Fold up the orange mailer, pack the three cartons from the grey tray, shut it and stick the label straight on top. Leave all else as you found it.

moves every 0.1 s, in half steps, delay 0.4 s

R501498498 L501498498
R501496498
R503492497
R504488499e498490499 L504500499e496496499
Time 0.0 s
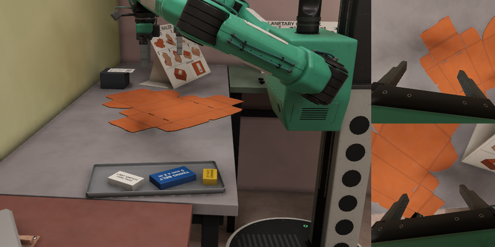C519 R494572680500600500500500600110e558532744 L467566583500600501500499600110e509524501

R502484499e498482499 Le496492499
R501480498e498478499 Le495490497
R503474497e495476497 Le495490497
R501470498e496472499 L501500498e493488498
R501468498e498468499 Le493486498
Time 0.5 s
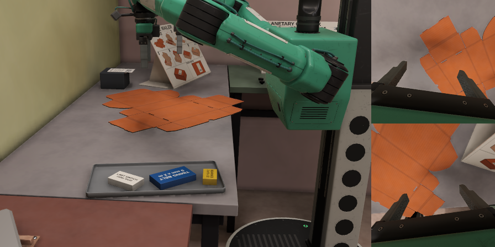C519 R494570680500600499500501600110e558531744 L467566583500600501500499600110e509523501

R502464499e498464499 Le493484498
R504460499e498462499 Le493482496
R503458497e496460499 Le493480496
R503456497e495458497 Le493480496
R501454498e495456497 Le493480498
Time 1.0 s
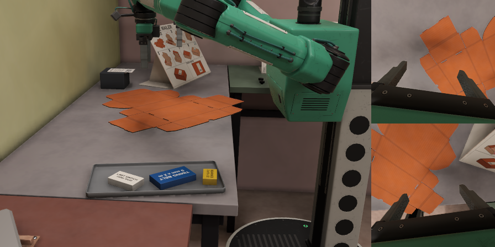C519 R493563680500600499500501600110e558524744 L467566583500600500500500600110e508519500

R501454498e497456497 Le493480498
R502454499e497458497 Le493480498
R504454499e496460499 Le493482498
R503454497e496458499 Le493480498
R501456498e495456497 Le494478500
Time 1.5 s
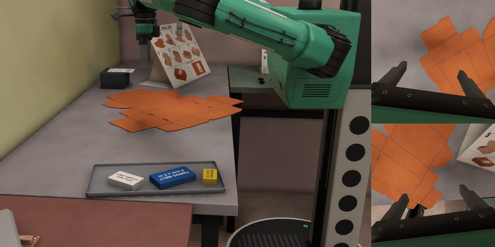C519 R493551680500600499500501600110e558513744 L467566583500600500500500600110e506513499

R501458498e497458497 Le494480500
R503460497e498460499 Le494482500
R503462497e496462499 Le494482500
R502464499e496462499 L501496498e494480500
R502470499e496466499 Le494484502
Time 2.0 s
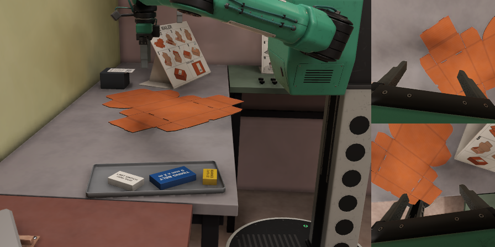C519 R493540680500600499500501600110e558502744 L467566583500600500500500600110e505507498

R503474497e496472499 Le496488501
R503478497e495480497
R501482498e498484499 L504496499
R501486498e498488499
R503490497
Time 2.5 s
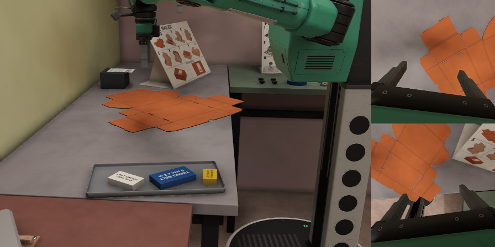C519 R494531680500600500500500600110e558492744 L467566583500600500500500600110e503502498

L501498498
hold
hold
hold
hold
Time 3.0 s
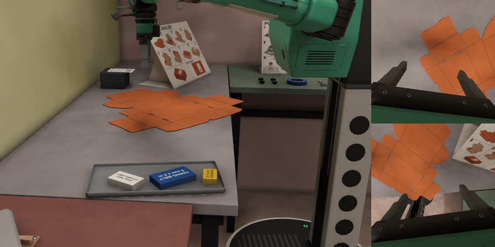C519 R494528680500600499500501600110e558488744 L467566583500600500500500600110e503500498

R503500495498502501500
R502504487496504499500
R504506478493508498500
R504510472491512497500
R506514465486514496500
R507516456484518495500
R509516449481522491500
R511518440478524488500
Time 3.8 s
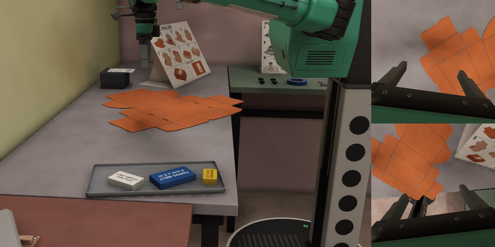C519 R494528678501600497503503600110e557488744 L467566583500600500500500600110e503500498

R513520433475528487500
R516518428474534483500
R518516423472538477500
R519514419470542471500
R522510416469546466500
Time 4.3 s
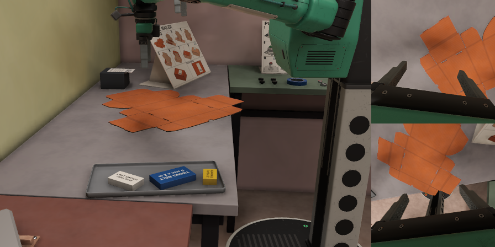C519 R495534666506598480522518596110e554490744 L467566583500600500500500600110e503500498

R522504414467550460500
R521500412469552453500
R519496413469554447500e475528495
R517492413470558438500e473534494
R513488419470560430500e475536493
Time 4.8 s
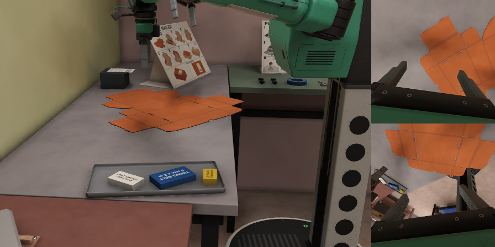C519 R499538645514586452560531573110e550494743 L467566583500600500500500600110e503500498

R508486422470560423500e477534494
R501484429472560416500e477538492
R495486435474558410500e477538492
R486490441476558403500e476540491
R478496450477558396500e479544492
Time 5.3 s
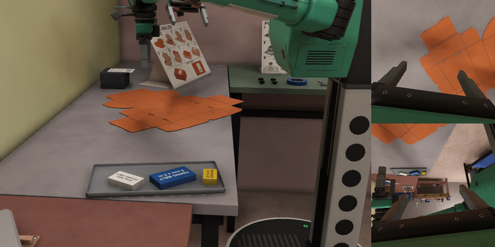C519 R503538622519559421597501525110e544501742 L467566583500600500500500600110e503500498

R473504460477556392500e484546496
R469516468478554388500e484546495
R465528475477554386500e483546491
R466540483479554383500e485548492
R468554491479554383500
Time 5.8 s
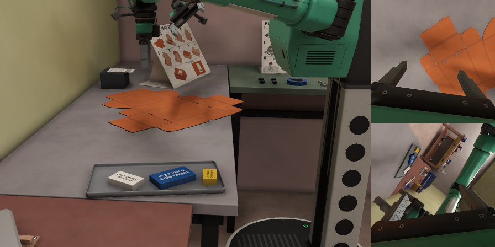C519 R500535606506525403565425484110e539510740 L467566583500600500500500600110e503499498

R470564497479554383500
R475574501479554385500
R483582505483554390500e485540486
R490586507485556396500e481528485
R495584510486560400500e476526478
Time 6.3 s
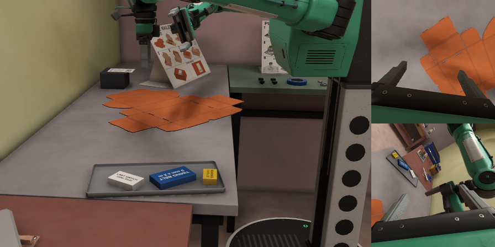C519 R490545600474515405458409498110e535523739 L467566583500600500500500600110e503500498

R502582512490560405500e475528474
R508580512494560414500e470524471
R513574515497562421500e469524468
R518566518501564429500e467520466
R523558520503562436500e468518464
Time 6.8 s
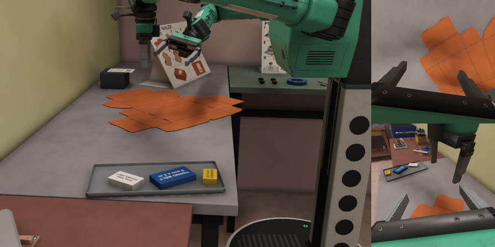C519 R485567603452538421413488548110e531533735 L467566583500600500500500600110e503500498

R528550523508560445500e468516464
R533544525510560451500e469516461
R537536526512558457500
R537528526514554462500
R538520528515550468500
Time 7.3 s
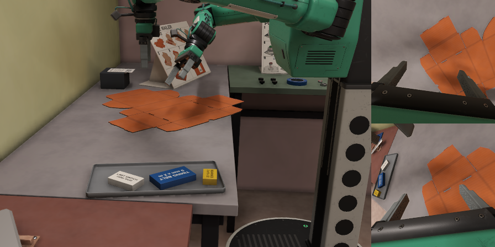C519 R488585607452569446458536583110e524540727 L467566583500600500500500600110e503500498

R540514528517546474500
R537510526518542478500
R535506525518538482500
R532502524517534486500
R530498522516530491500
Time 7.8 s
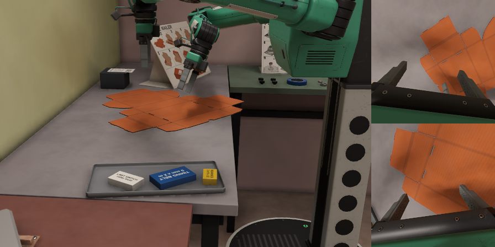C519 R498596615465592480528530591110e517544718 L467566583500600500500500600110e503500498

R527496519514526491500
R522496516513522494500
R517494514511518496500e493510483
R514494510510514497500e496512487
R511496507508510498500
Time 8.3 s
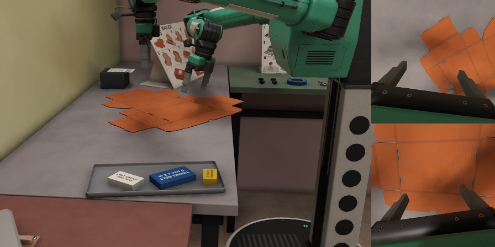C519 R507597622477597505561510579110e512546710 L467566583500600500500500600110e503500498

R508496506506506498500
hold
hold
hold
hold
